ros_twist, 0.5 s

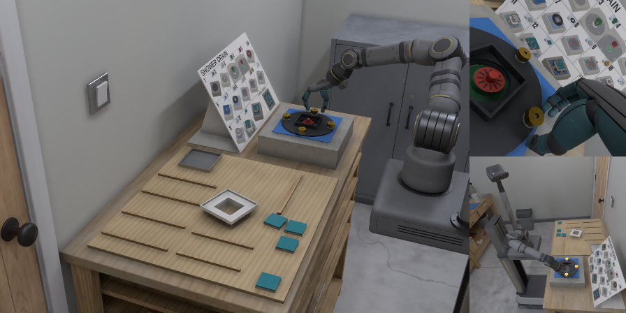R 454 -326 95, 0 0 -100, 100 -1 0, 38, tips 13 14 104, 17 64 105, 3 64 105. Base. Camera 79 1462 947, 30 -81 -50, -93 -36 2

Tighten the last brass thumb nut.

twist: {linear: {x: 0.001, y: 0.014, z: 0.001}, angular: {x: 0.00, y: 0.00, z: 1.40}}
gripper: {position: 0.023}
thumb: {thumb_x: 0.000, thumb_y: 0.012, thumb_z: 0.000}
index: {index_x: 0.001, index_y: -0.017, index_z: 0.000}
middle: {middle_x: 0.000, middle_y: -0.017, middle_z: 0.000}
cmd_vel: {linear: {x: 0.000, y: 0.000}, angular: {z: 0.000}}
